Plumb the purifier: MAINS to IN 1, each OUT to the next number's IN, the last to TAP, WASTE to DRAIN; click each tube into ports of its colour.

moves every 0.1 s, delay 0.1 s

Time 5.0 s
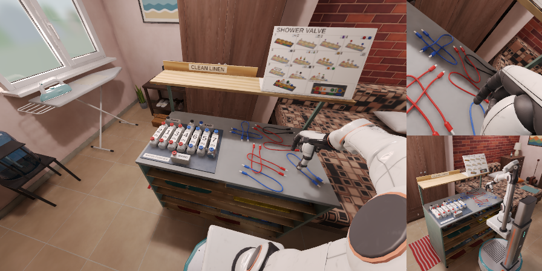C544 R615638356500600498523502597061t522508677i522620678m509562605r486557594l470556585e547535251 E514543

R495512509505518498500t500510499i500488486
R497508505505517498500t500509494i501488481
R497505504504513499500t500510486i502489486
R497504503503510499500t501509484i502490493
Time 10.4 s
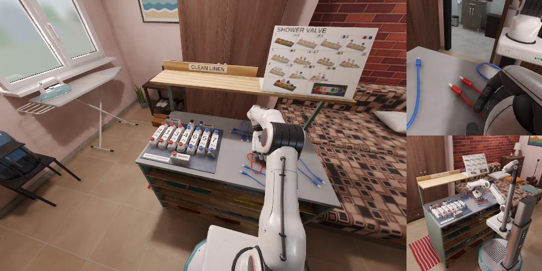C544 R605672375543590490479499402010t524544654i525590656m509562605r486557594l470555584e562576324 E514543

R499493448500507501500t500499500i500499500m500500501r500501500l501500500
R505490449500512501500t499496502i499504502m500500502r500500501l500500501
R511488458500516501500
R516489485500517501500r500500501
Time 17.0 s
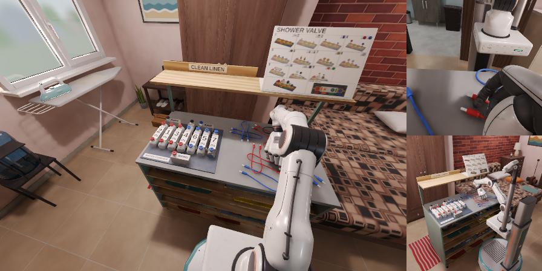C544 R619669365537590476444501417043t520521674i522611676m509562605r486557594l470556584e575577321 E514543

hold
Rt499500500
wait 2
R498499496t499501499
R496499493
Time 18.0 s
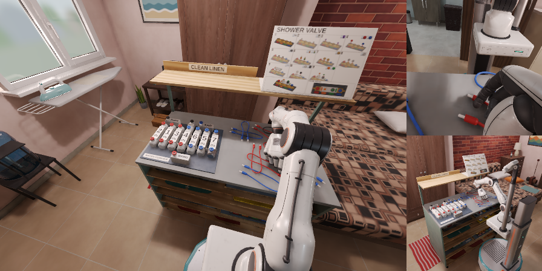C544 R616669361537590477444502417044t520521674i521611676m509562605r486557594l470556584e573571318 E514543

R495499493
Rt501500500
Rt501500500
hold
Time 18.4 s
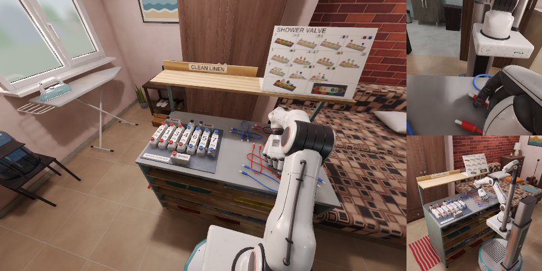C544 R614669359537590477444502417044t521521675i521612676m509562605r486557594l470556584e572570316 E514543

Rt501500499i500498496
R502499499t501504494i501492486
R504498499499501501500t501509486i502489482
R505499499498501501500t502509482i502490487
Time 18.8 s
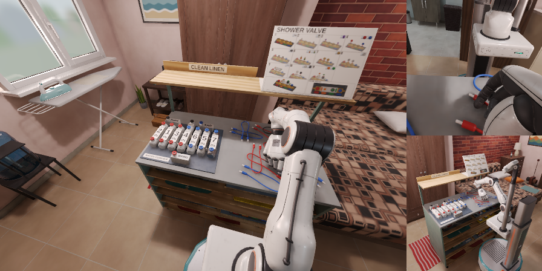C544 R615668359537590476443501418037t522525671i522604666m509562605r486557594l470556584e572570317 E514543

R505500500498501501500t501506486i501490494
R503502500t501508493i501491499
R501503499t501510498i501494499
R500504498i501496500
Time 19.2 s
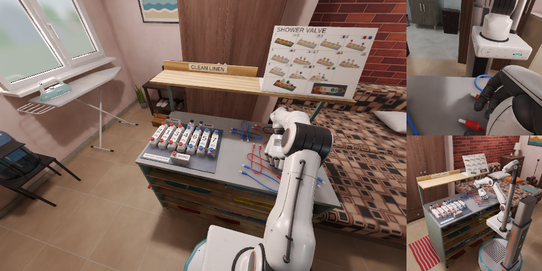C544 R616669359535590473442498418020t524535655i524592657m509562605r486557594l470556584e574573318 E514543

R500504499i500498500
R500504499t500501500
R499504499t500501500
R499504499t500499500i500498499
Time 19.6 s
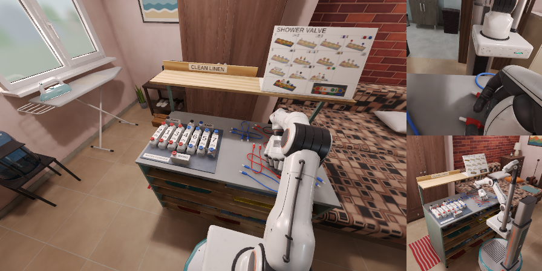C544 R616671359535590473442499418012t524542654i525590657m509562605r486557594l470556584e574574319 E514543

R500504499t500504498i501493497m500500497r500500497l501500498
R501504499t500501500i500499500m499500500r499500500l501500500
R500504499i500502501m500500501r500500501
R500503499
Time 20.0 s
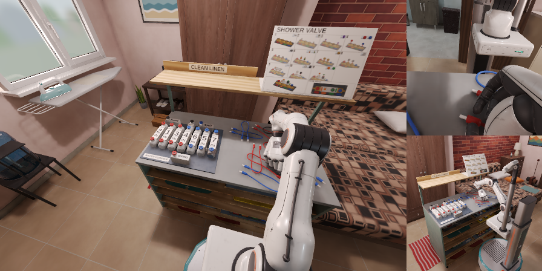C544 R617673359535590474442499418009t524544654i525587656m509561604r486557593l470556584e574574319 E514543

R499503499l500500501
R500502499
R500502499
R500499499
Ri499500500
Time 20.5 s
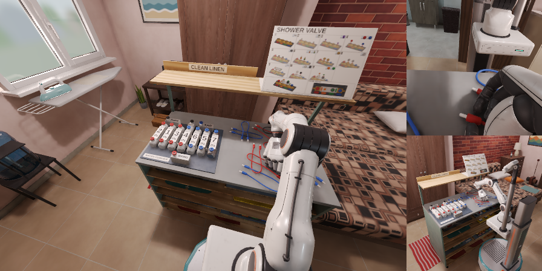C544 R616674359535590474442499418011t525543654i525590656m509562605r486557594l470556585e574575319 E514543

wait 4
Rt500505500i501495500
hold
Ri501495500
Rt500502500i500495500
Rt500502500i500495500
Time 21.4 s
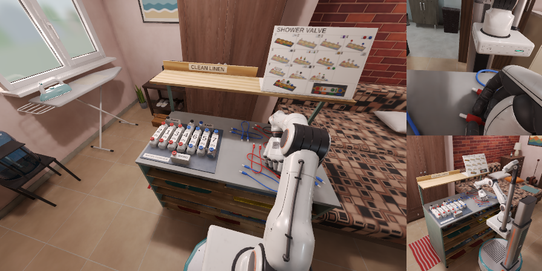C544 R616674359535590474442499418004t525548654i526585657m509561605r486557594l470556585e574575319 E514543

Ri500495500
Rt500503500i501495500
R500500499t500500499i500498499
R500501499t500504498i501496497m500500497r500500497l500500497
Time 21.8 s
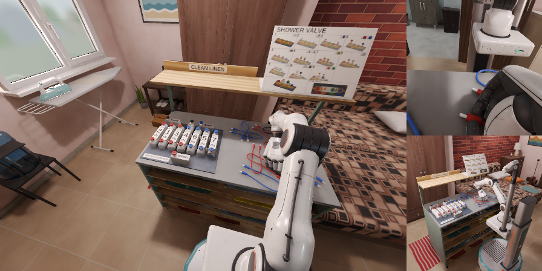C544 R616674359535590474442499418000t525549655i526580657m509561605r486557594l470556585e574575319 E514543

R500502499t501508496i502492495m500499495r500500496l501500496
Rt501509496i502492495r500500496l501501496
R500502499t500510497i501491496m500500495r500500496l501501496
Rm500500495r500500496l501501496
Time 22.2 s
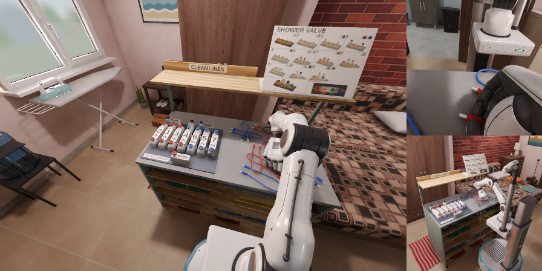C544 R617675359535590474442499418000t525550653i527579655m509561600r486557590l470556581e575575319 E514543

Rt500509497r500500496
Rm500500496r500501496l500501497
Rm500500496r500501496l500501497
hold
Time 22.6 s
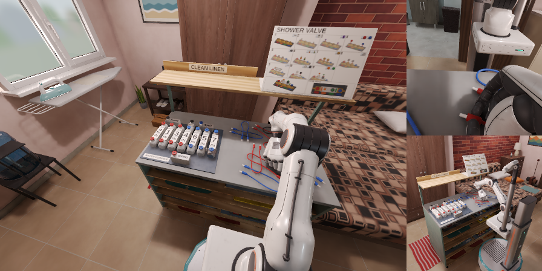C544 R617675360535590474442499418000t525551653i526579656m509561595r486557585l470558576e575575320 E514543

Rm500501497r499501496l500501497
hold
R499497496t502515493i503485492m500502498r499502498
R497493491t503524488i505478486m500502499r500502499
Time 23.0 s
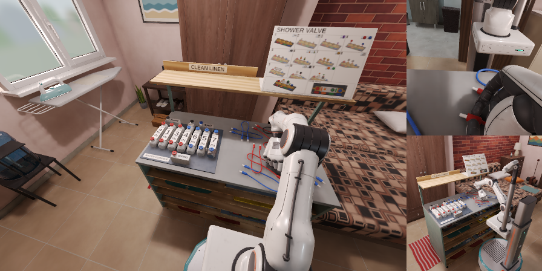C544 R617674360535590474442499418000t525551653i526579656m509562591r486558581l469559573e575575320 E514543

R495485484501501501500i505478486r500502499
R493477479504503503500t503525487i505477486m500501499r500502499
R493467475507505505500
R493458472511507509500
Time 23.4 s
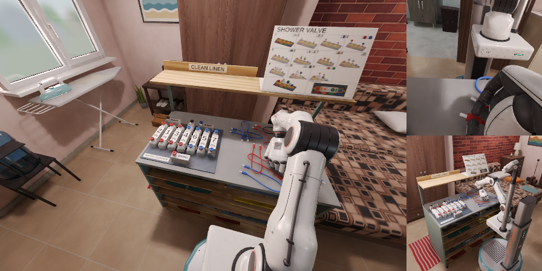C544 R615669354533591476441500419000t525552654i526579656m509564590r486560580l469559573e573567313 E514543

R494454473515509512500
R496454474517511513500
R497454478517512513500
R498454483517512514500
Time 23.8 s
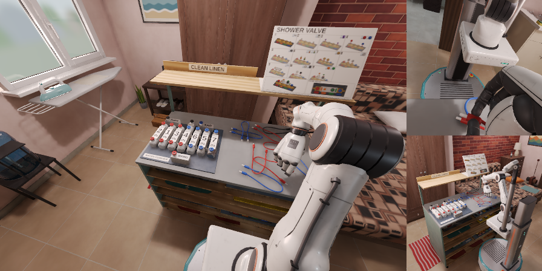C544 R611651344517598493431507428000t525552654i526579656m509564589r486561580l469559573e571550293 E514543

R499454488518511514500
R501454492518511515500
R502455497518511514500
R503456501518511514500
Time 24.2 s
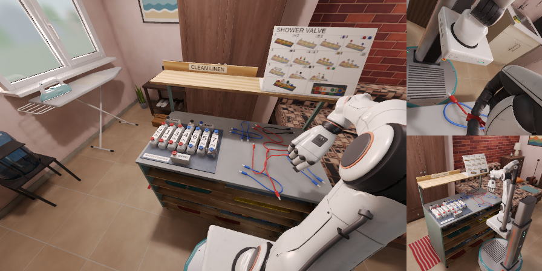C544 R609632340498598519418509443000t525552654i526579656m509564589r486561580l469559573e569542276 E514543

R504456505518511514500
R505457509518511514500
R505458515518511513500
R506460520517510512500
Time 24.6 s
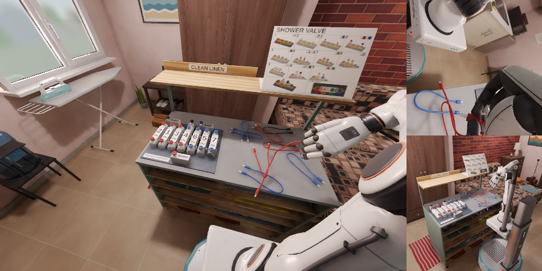C544 R610613344484588545409504460000t525552654i526579656m509564589r486561580l469559573e569540268 E514543

R507463525516509512500
R508468529515509511500
R508473529512507508500
R507478525509505506500
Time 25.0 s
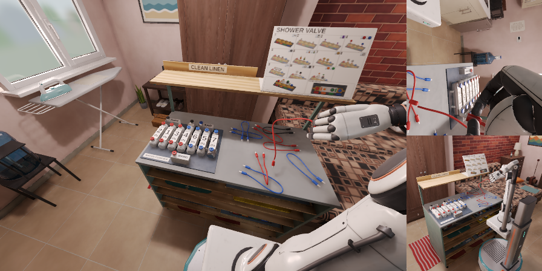C544 R613595357478570568403495474000t525552654i526579656m509564589r486561580l469559573e573541269 E514543

R504486517507503504500
R501494508
R499498501502501500500
hold
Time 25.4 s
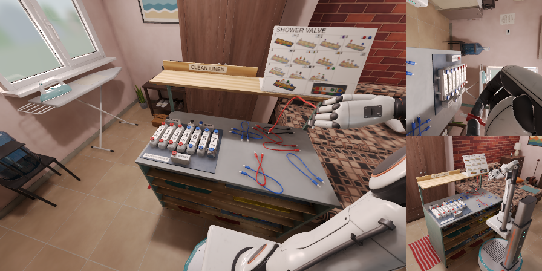C544 R615590363477564573403492477000t525552654i526579656m509564589r486561580l469559573e575542270 E514543

hold
hold
hold
R499500500
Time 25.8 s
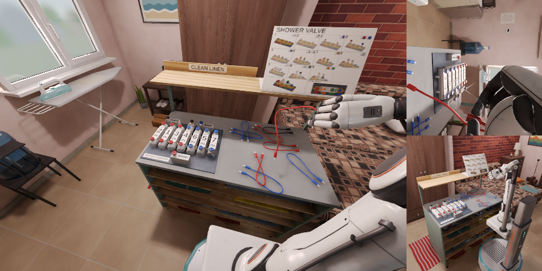C544 R615590363478564574403492478000t525552654i526579656m509564589r486561580l469559573e575542270 E514543

hold
hold
hold
hold
